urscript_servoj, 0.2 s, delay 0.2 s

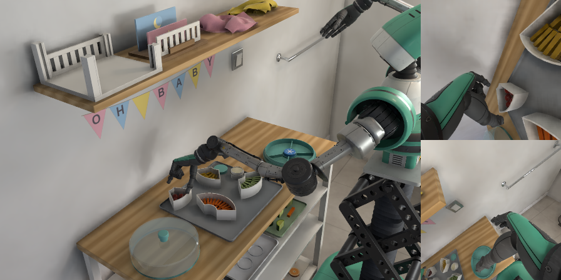R joints 29 107 15 119 -66 74 -76, 403 -269 494, 33 73 -60, 66 -63 -41, 96, tips 15 -12 123, 21 106 124, 4 106 125, -13 107 122, -28 104 102. L joints 43 51 -37 75 20 -57 4, 612 508 83, 5 60 -80, -100 7 0, 55, tips 15 1 124, 15 -94 126, 6 -44 74, -10 -40 66, -21 -39 60. Torso joints 316. Base. Camera -252 1417 1007, 53 -68 -51, -80 -59 -4
servoj([0.5030, 1.8747, 0.2617, 2.0685, -1.1537, 1.2899, -1.3220]) # right
rq_move(0) # right
set_thumb([0.015, -0.012, 0.123]) # right
set_index([0.021, 0.106, 0.124]) # right
set_middle([0.004, 0.106, 0.125]) # right
set_ring([-0.013, 0.107, 0.122]) # right
set_little([-0.028, 0.104, 0.102]) # right
servoj([0.7550, 0.8960, -0.6410, 1.3121, 0.3546, -0.9998, 0.0651]) # left
rq_move(110) # left
set_thumb([0.015, 0.001, 0.124]) # left
set_index([0.015, -0.094, 0.126]) # left
set_middle([0.006, -0.044, 0.074]) # left
set_ring([-0.010, -0.040, 0.066]) # left
set_little([-0.021, -0.039, 0.060]) # left
set_torso([0.316])
set_base([0.000, 0.000, 0.0000])

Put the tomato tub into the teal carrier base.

servoj([0.5021, 1.8750, 0.2621, 2.0681, -1.1532, 1.2895, -1.3224]) # right
servoj([0.7493, 0.8857, -0.6433, 1.2926, 0.3398, -0.9779, 0.0749]) # left
set_index([0.016, -0.095, 0.126]) # left
